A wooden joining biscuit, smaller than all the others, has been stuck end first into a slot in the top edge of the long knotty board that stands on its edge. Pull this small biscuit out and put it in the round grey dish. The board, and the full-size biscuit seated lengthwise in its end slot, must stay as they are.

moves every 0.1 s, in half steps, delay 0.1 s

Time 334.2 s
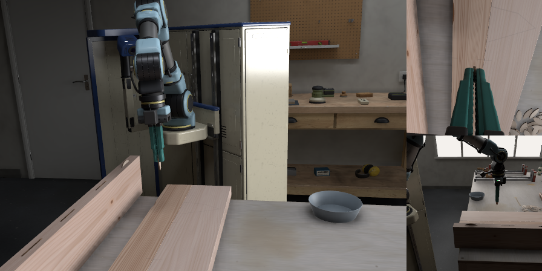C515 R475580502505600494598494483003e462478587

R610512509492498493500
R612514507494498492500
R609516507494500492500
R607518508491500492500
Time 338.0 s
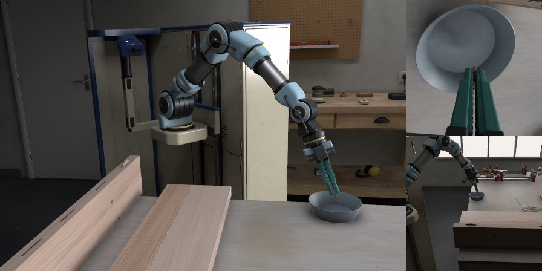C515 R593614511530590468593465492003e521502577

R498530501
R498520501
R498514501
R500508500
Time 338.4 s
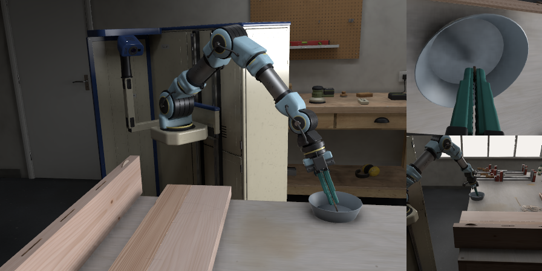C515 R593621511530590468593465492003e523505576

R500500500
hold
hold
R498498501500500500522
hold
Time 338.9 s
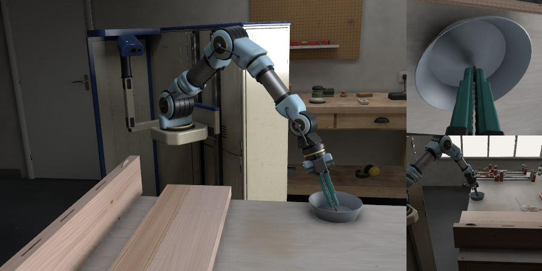C515 R593621511530590468593465492003e523505576

hold
hold
hold
hold
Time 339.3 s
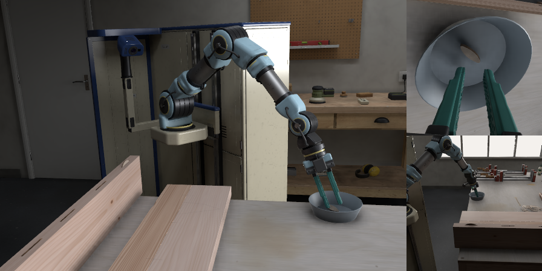C515 R593621511530590468594466492025e523505576

R497488503
R492472509
R486450514
R481432518
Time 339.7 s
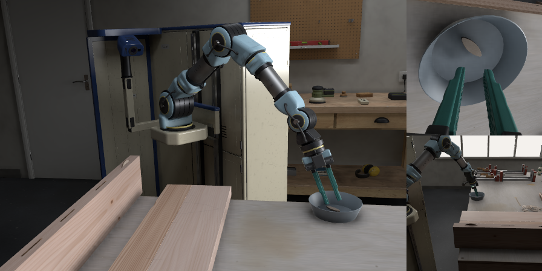C515 R592616512530590468593465492025e521501578

R481416518
R484410518
R487420513
R492436509500500500500
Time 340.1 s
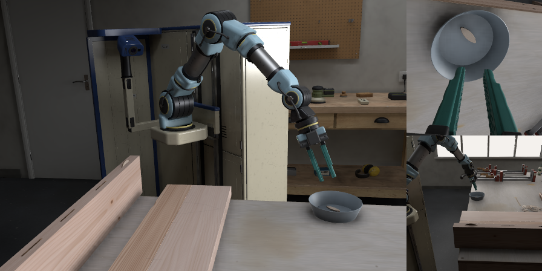C515 R588597516531590468593465492025e513490585

R494460505
R497482503
hold
hold
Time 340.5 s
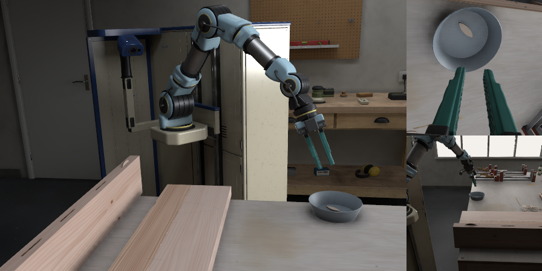C515 R588593516531590468593465492025e511488587

hold
hold
hold
hold
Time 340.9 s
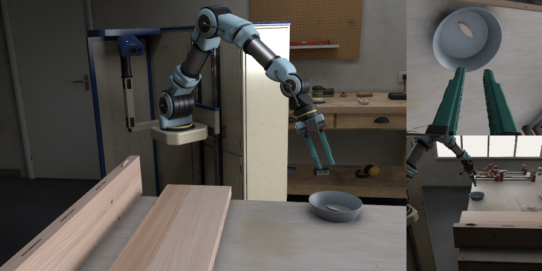C515 R588593516530590468593465492025e511488587

hold
hold
hold
hold
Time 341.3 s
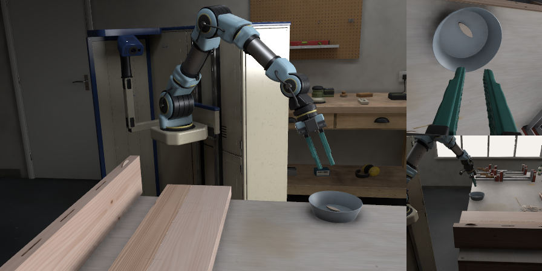C515 R588593516530590468593465492025e511488587

done
